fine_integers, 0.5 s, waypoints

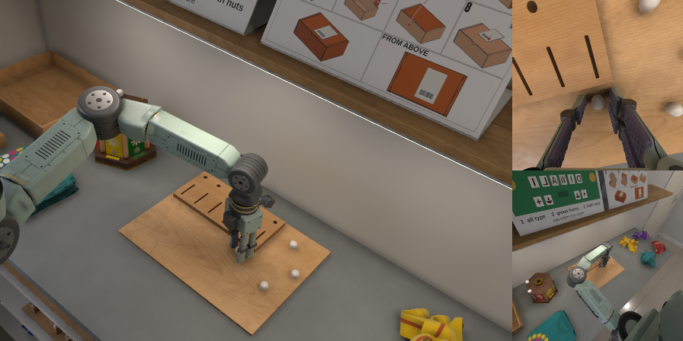R 677 -296 27, 0 0 -100, -29 -96 0, 36. Base. Camera -28 -775 1025, 63 41 -66, 61 -79 9
67741,-29639,2735,-31042,4524,39,3605,0,0,0

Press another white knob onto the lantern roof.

67725,-29646,2790,-31089,4535,-3,805,10,-3,1
